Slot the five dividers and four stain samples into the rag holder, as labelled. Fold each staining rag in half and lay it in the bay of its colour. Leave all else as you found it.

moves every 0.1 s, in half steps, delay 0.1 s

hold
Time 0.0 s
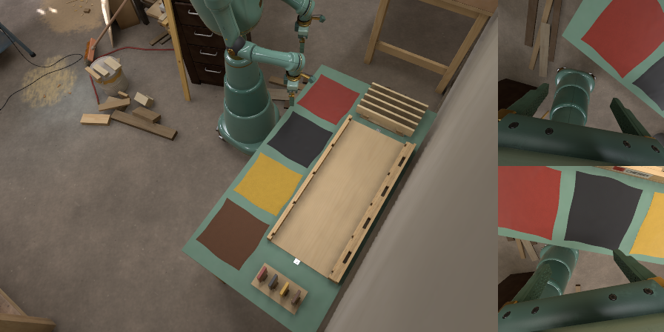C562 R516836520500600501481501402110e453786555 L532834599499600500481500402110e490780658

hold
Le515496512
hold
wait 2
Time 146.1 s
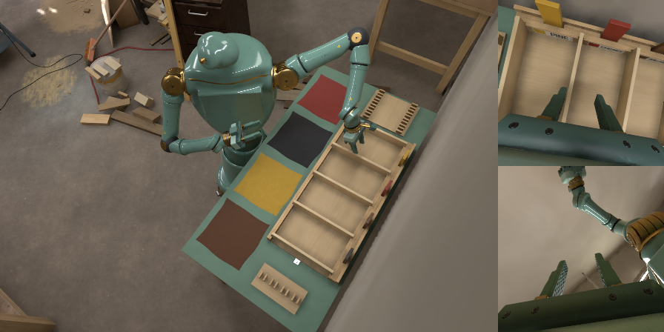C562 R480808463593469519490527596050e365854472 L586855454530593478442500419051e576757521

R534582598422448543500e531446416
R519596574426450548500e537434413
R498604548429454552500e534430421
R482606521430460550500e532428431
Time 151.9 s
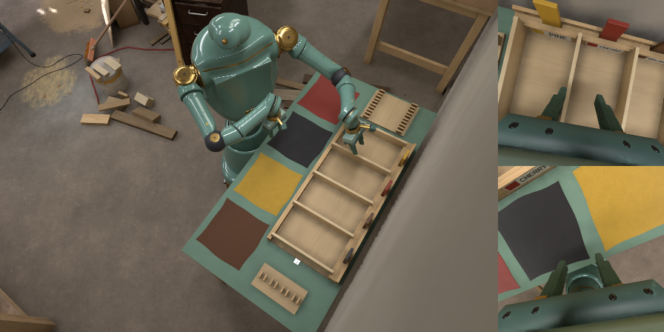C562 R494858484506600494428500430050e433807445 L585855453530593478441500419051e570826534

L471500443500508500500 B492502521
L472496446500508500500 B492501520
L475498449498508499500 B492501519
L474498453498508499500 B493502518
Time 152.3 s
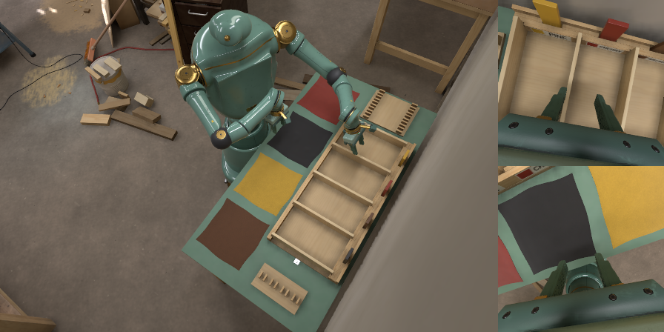C562 R498858490506600494433500426050e438807448 L585855453530593479441500419051e564824534

L478498454498508499500 B493502518
L481500457500506500500 B493501516
L480498461500506500500 B494501515
R498498499 L479498463498506499500 B495501514
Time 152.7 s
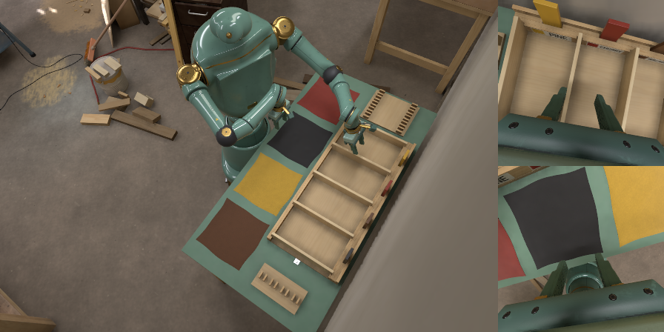C562 R500858496506600495437500423050e443807451 L585855453530593478441500419051e560822534

L484498467498506499500 B495501513
L486500472 B495501511
L486498474500504500500 B496501510
L487498476500504500500 B497501508
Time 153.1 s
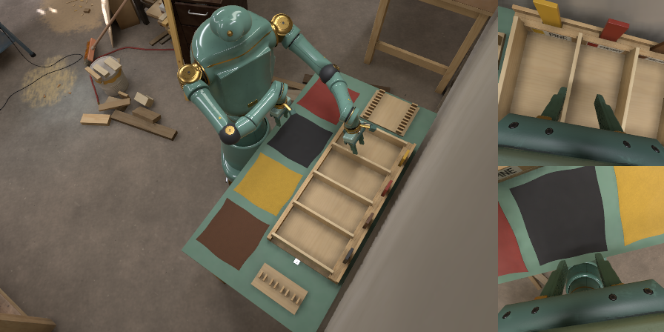C562 R502858500507600495440500420050e446807453 L585855453530593478442500419051e557820535

L491498482 B497501507
L492498487498502499500 B498500506
L494498492 B499500504
L496498492500502500500
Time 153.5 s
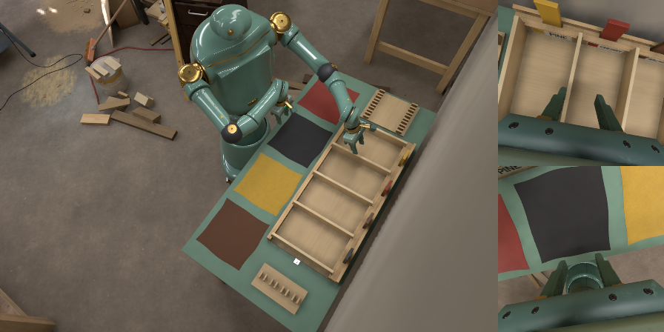C562 R503858502507600495441500419050e448807453 L585855453530593478442500419051e555819535

L498500495 B499500501
L498500499
hold
L499498502
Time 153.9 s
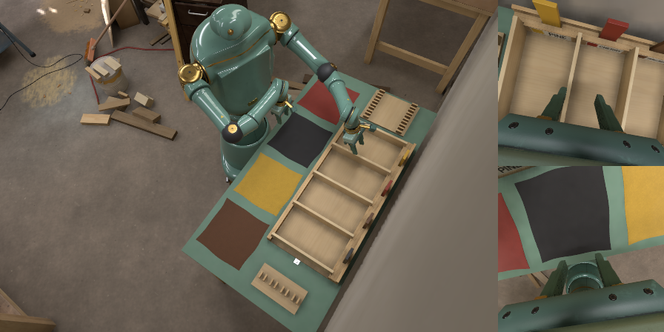C562 R503858503507600495442500419050e448807454 L585855453530593478441500419051e555818535

hold
hold
hold
R499504502e505482498 L499504502
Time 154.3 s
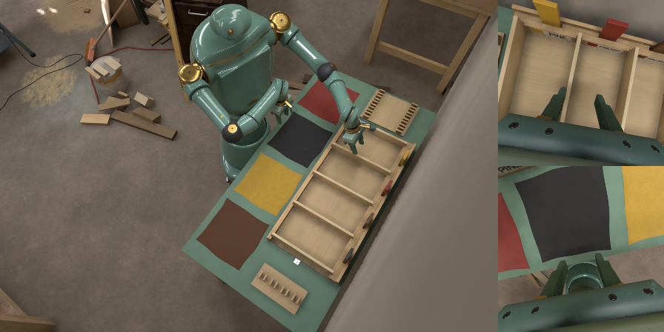C562 R503858502507600495442500419050e448807454 L585855453530593478441500419051e555818535

R500516500e510452489 L500518500e492532493
R500532500e517442487 L500536500e485560488
R501544498502500501500e520454492 L500550500502500501500e485572488
R501548498e520466498 L500550500e485574488
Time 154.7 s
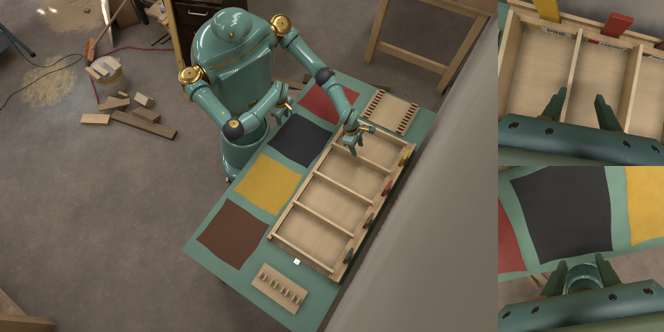C562 R503865502507600495441500419050e451798452 L585863453529593478441500419051e553829533

R499542502e520472503 L500542500e483574488
R499528502e519472507 L497528501e481572483
R497512501e514464509 L499512502499500497500e476554483
Re507470509 L500498500e481524489
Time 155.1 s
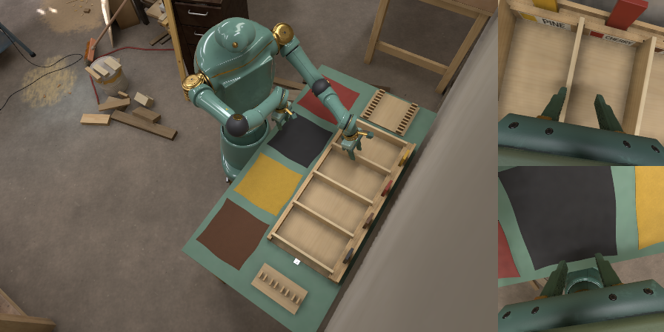C562 R503872502507600495441500419050e455791453 L585870453530593478441500419051e549844530

R497496501498500499500 L497494501
hold
hold
hold
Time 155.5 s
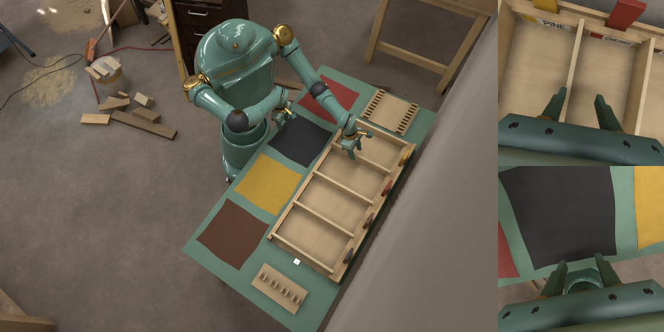C562 R503872502507600495441500419050e455789454 L585869453530593478441500419051e547844529

R499500502 B493499496
B478497489
B464496482
B457495478
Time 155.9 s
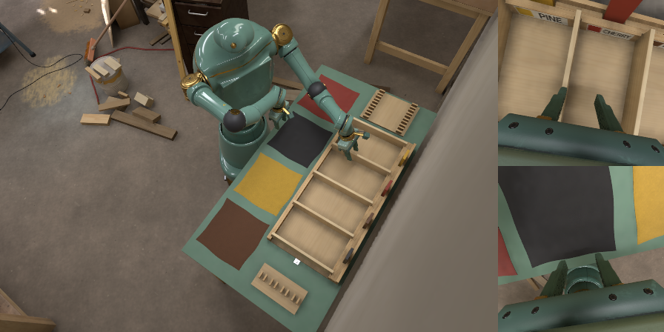C562 R495872507506600495439500421050e446789460 L576869455529593477439500421051e541844533

B458495479
B468496484
B484498492
hold
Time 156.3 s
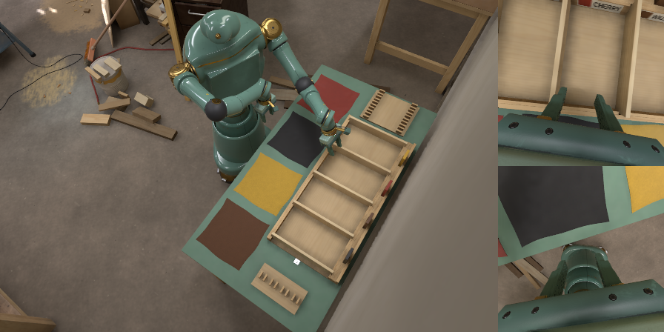C562 R483872515507600494435500424050e433789470 L561869460529593475435500424051e530844538

hold
hold
hold
hold
